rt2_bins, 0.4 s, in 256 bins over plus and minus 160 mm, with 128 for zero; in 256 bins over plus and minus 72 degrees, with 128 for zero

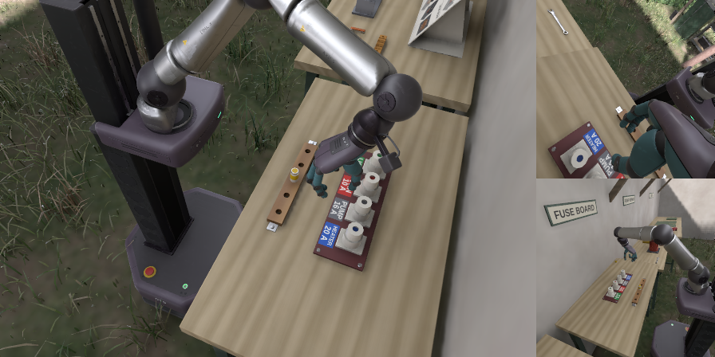R 540 -117 197, 20 8 -98, -91 -36 -22, 42, tips 15 18 124, 24 76 126, 6 76 125, -10 40 66, -21 39 60. Base. Camera 583 -614 848, -22 57 -79, 93 37 0

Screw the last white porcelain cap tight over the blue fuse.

0 125 128 128 128 128 132 142 128 128 128 128 128 128 128 128 128 128 128 128 128 128 128 128 128 128
